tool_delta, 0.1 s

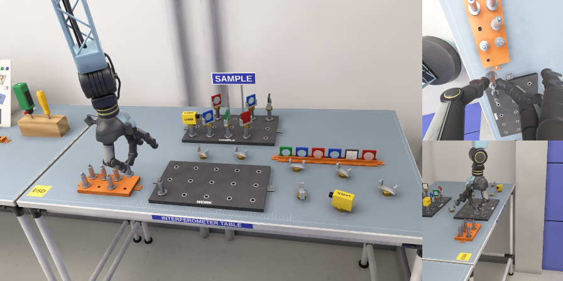R -320 619 936, 4 100 6, 49 -8 87, 10, tips 0 -18 175, 30 106 171, 0 15 177, -30 106 171. Base. Camera 737, -5 52 85, 100 10 0

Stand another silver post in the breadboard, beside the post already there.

R448514482501500500490t500512495i500492504m500481492r500492504 B500500500
